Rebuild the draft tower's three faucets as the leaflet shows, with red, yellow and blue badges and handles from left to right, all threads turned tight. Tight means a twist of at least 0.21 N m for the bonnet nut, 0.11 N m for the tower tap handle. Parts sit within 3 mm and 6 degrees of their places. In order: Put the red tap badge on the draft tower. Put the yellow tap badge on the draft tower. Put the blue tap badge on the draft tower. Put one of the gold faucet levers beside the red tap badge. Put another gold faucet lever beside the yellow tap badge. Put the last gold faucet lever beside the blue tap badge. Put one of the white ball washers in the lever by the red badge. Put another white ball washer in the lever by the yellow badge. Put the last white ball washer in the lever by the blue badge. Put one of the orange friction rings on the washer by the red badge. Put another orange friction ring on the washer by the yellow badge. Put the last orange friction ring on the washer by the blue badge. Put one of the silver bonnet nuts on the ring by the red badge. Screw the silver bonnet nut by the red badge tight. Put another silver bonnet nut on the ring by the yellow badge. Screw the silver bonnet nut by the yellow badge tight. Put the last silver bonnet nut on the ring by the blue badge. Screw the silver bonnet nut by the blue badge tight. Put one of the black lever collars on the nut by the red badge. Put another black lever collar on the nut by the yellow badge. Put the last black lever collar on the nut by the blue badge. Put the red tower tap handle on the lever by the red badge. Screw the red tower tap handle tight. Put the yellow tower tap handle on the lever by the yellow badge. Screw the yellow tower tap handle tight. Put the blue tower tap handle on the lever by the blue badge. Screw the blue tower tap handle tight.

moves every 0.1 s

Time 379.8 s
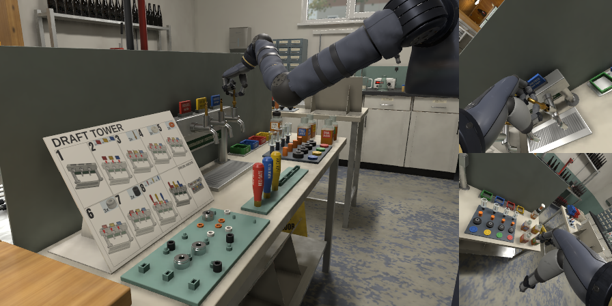C515 R659503616500600500435500576096t515488623i521606624m504606625r487607622l472604602e750479578 L504536575493600504590508456000t518465606i519445608m507456564r490458557l478459552e541521489

L500510500
L500513500
L500514500
L500511499
L500507499
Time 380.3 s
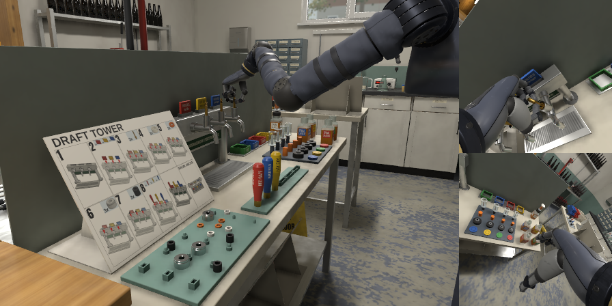C515 R659503616500600500435500576096t515488623i521606624m504606625r487607622l472604602e750479578 L504542575493600504590507456000t518465606i519445608m507456564r490458557l478459552e542524487

L500504500
hold
hold
hold
Lt501498500i500502499
Lt500500501i500501500
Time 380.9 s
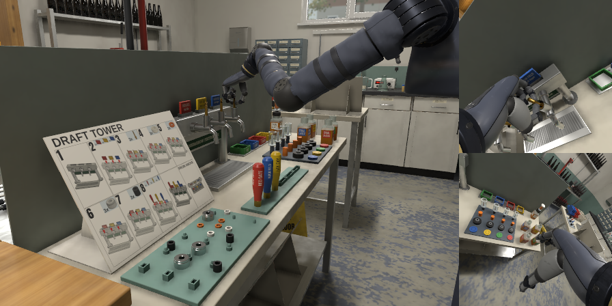C515 R659503616500600500435500576096t515488623i521606624m504606625r487607622l472604602e750479578 L504543575493600504590507456000t518465606i519445608m507456564r490458557l478459552e542524487

Lt500501500i500498500
Lt500503499i500497499
Lt500504499i500496499
Lt500507501i499491500m500500502r500500502l500500502
Lt500503500m500501506r500502503l500500503
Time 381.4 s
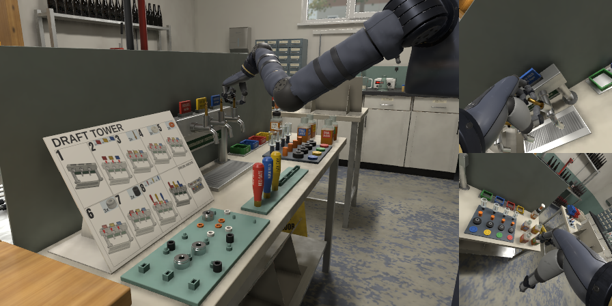C515 R659503616500600500435500576096t515488623i521606624m504606625r487607622l472604602e750479578 L504543575493600504590508456006t518469606i519441608m507456565r490458557l478459552e542524487

Lm500501507r501503504l500500503
Lm500500506r500502504l501502505
Li499500499r500501503l501502503
L500496500m499500502r500500502l501501503
L500488500r500500502
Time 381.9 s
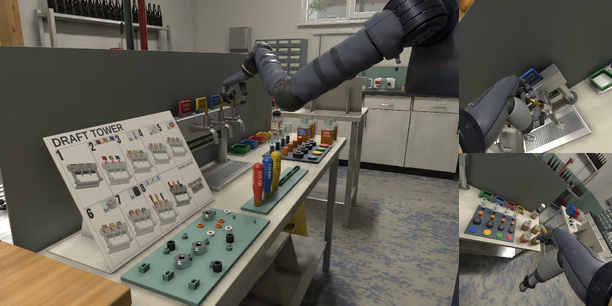C515 R659503616500600500435500576096t515488623i521606624m504606625r487607622l472604602e750479578 L504542575493600504590507456011t518471606i517435608m506456573r490461563l479461558e542524487

L501482499t499503500i500497500m500500501
L501479497r500500502
L503481489i500498500r500499501
L507485476500501500500r500499501
L509491463500502499500e491509470
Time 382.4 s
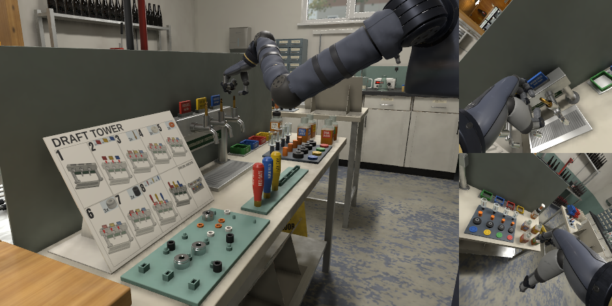C515 R659503616500600500435500576096t515488623i521606624m504606625r487607622l472604602e750479578 L506533570493600504589508456015t517474606i517432608m506456574r490460566l479461559e540523485

L510496453500503499500e490511460
L508502447499503499500
L507507445499504499500
L505510446500505499500
L503514446499505498500
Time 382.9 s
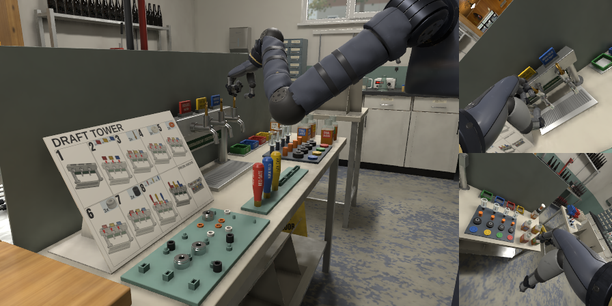C515 R659503616500600500435500576096t515488623i521606624m504606625r487607622l472604602e750479578 L510534543494600505586507450015t517474606i517432608m506456574r490460566l479461559e537530460

L501516447499505498500
L500518447500505498500
L499520448500506499500
L499521449499506499500
L498521450499506498500
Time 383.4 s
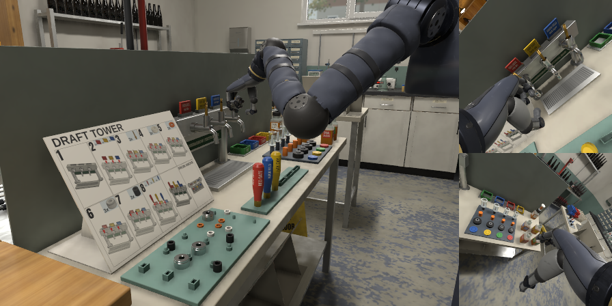C515 R659503616500600500435500576096t515488623i521606624m504606625r487607622l472604602e750479578 L510543518497600505581505442015t517474606i517432608m506456574r490460566l479461559e541529425

L497522451500506498500
L496523451500507499500
L496525451500507499500
L495526451499506498500
L495527451499506498500
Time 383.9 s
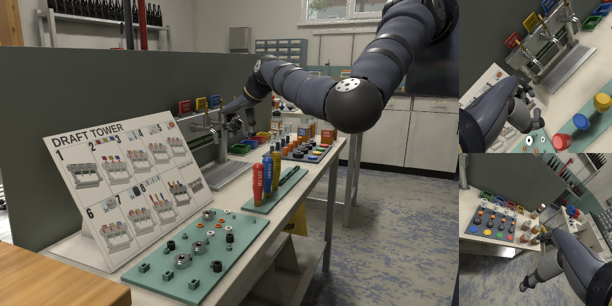C515 R659503616500600500435500576096t515488623i521606624m504606625r487607622l472604602e750479578 L508557489500600505573503432015t517474606i517432608m506456574r490460566l479461559e556520396

L493527452499506499500
L492528453499505499500
L492528453500505499500
L491529453500506499500
L490529454499505499500
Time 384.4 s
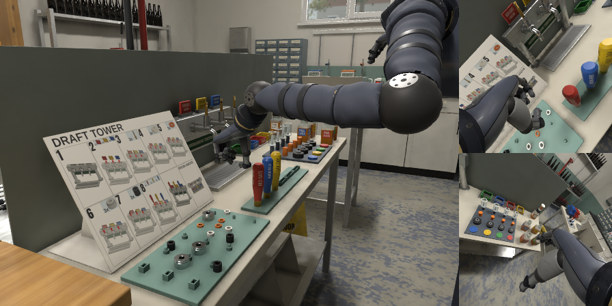C515 R659503616500600500435500576096t515488623i521606624m504606625r487607622l472604602e750479578 L504571464503600505566502424015t517474606i517432608m506456574r490460566l479461559e572518385

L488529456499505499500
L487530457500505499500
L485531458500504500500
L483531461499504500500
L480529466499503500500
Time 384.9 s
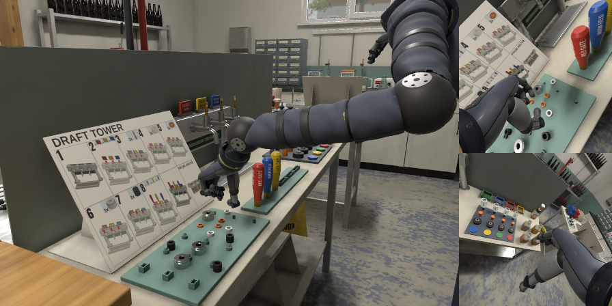C515 R659503616500600500435500576096t515488623i521606624m504606625r487607622l472604602e750479578 L496588441505600504559500420015t517474606i517432608m506456574r490460566l479461559e574519384

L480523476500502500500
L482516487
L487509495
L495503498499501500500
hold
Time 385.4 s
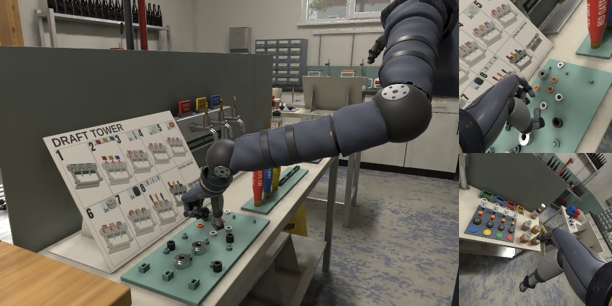C515 R659503616500600500435500576096t515488623i521606624m504606625r487607622l472604602e750479578 L489595434505600504557500418015t517474606i517432608m506456574r490460566l479461559e569523389

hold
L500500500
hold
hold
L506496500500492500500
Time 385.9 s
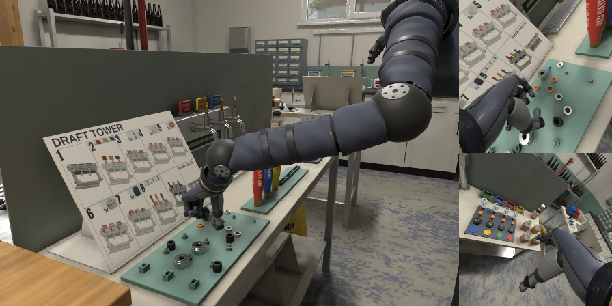C515 R659503616500600500435500576096t515488623i521606624m504606625r487607622l472604602e750479578 L489595434505600503557500418015t517474606i517432608m506456574r490460566l479461559e569522389

L514492500500484500500
L520492499500477500500
L522495499500473500500
L523499500500470500500e539512496
L522502500500470500500e545528508
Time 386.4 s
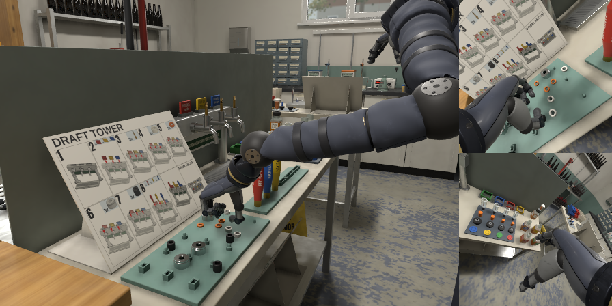C515 R659503616500600500435500576096t515488623i521606624m504606625r487607622l472604602e750479578 L499593434503600505586500449015t517474606i517432608m506456574r490460566l479461559e584522383

L518505499500475501500
L514507499500482501500
L508506500500490500500
hold
hold
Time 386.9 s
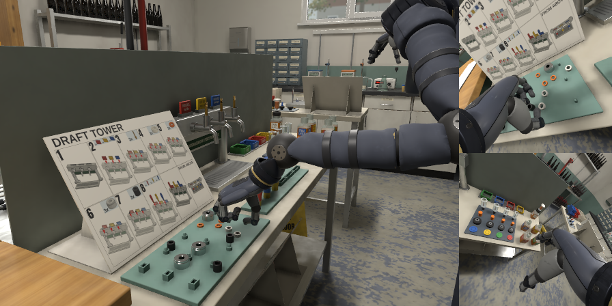C515 R659503616500600500435500576096t515488623i521606624m504606625r487607622l472604602e750479578 L505595434501600506597501475015t517474606i517432608m506456574r490460566l479461559e598532389

hold
L500507500
L501513499
L501516499500500499500
L500516500
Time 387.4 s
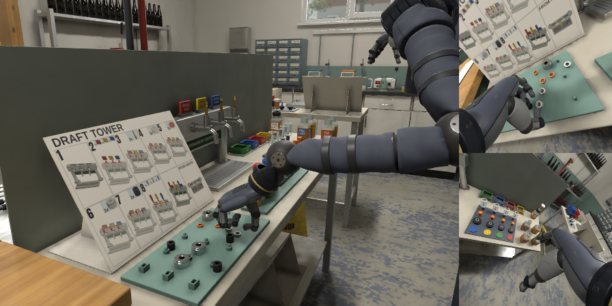C515 R659503616500600500435500576096t515488623i521606624m504606625r487607622l472604602e750479578 L505599433502600506597500475015t517474606i517432608m506456574r490460566l479461559e597534390

L499513500
L500508500
L501504500
hold
hold
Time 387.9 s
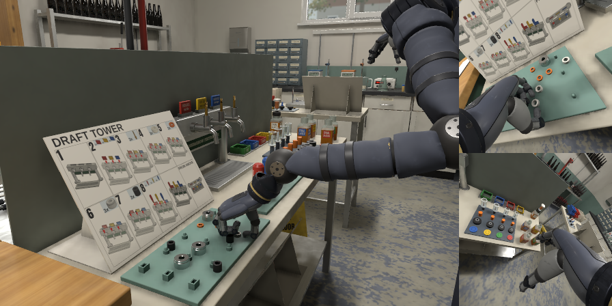C515 R659503616500600500435500576096t515488623i521606624m504606625r487607622l472604602e750479578 L505603434502600506597500475015t517474606i517432607m506456574r490460566l479461559e597535391

Lt500496500i500504500
hold
Lt500496500i500504500
Li500504500
Lt500498500i500504500
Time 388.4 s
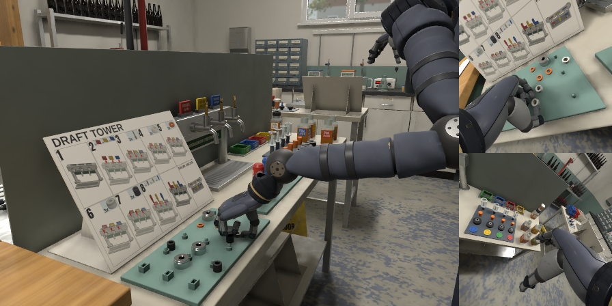C515 R659503616500600500435500576096t515488623i521606624m504606625r487607622l472604602e750479578 L505603434502600506597500475008t517469606i518437607m506456574r490460566l479461559e597535391

Lt500498500i500504500
Lt500498500i500504500
Lt501500500i500502500
hold
Lt501498498i501503498m500500497r500500497l500500497
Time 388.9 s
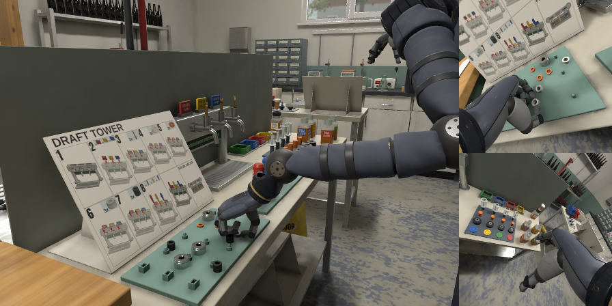C515 R659503616500600500435500576096t515488623i521606624m504606625r487607622l472604602e750479578 L505603434502600506597500475006t518469606i518438608m506456574r490460566l479461559e597535391

hold
Lt500496499i501504499m500500497r500500497
L500500500500501500500m500500497r500500497l501499498
Lm500500497r500500497l501499498
Lm500500497r500500497l500499498
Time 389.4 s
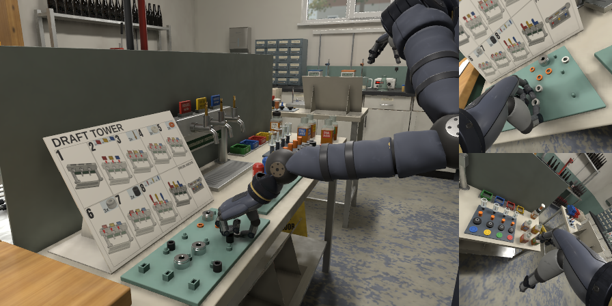C515 R659503616500600500435500576096t515488623i521606624m504606625r487607622l472604602e750479578 L505603433502600506597500474005t518467606i519439607m507456569r490460561l479460555e597534390

L500500500i500504499m500500497r500499497l500500498
L500496500
L500493500m500499498l500499498
L499490500
L499488502r499499499
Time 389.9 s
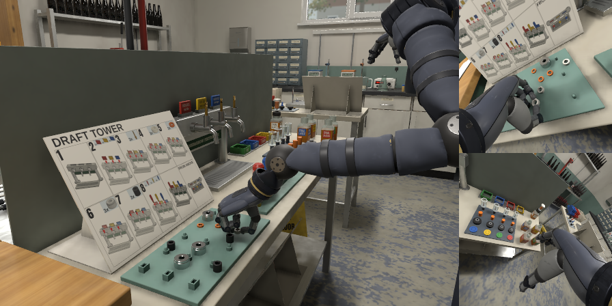C515 R659503616500600500435500576096t515488623i521606624m504606625r487607622l472604602e750479578 L505601433502600506596499474005t518467606i518440608m507455565r490459558l479459552e597534390

L498485506
L497480511
L494473520500501500500
L492467529
L491464534500502500500
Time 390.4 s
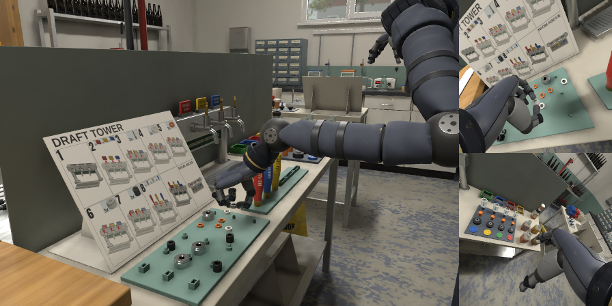C515 R659503616500600500435500576096t515488623i521606624m504606625r487607622l472604602e750479578 L503588442502600506596500473005t518467606i518440608m507455565r490458557l478459552e593534390

L491463537500503500500
L491464538500503500500
L490465539500503500500
L490465540500503499500
L490466540500503499500
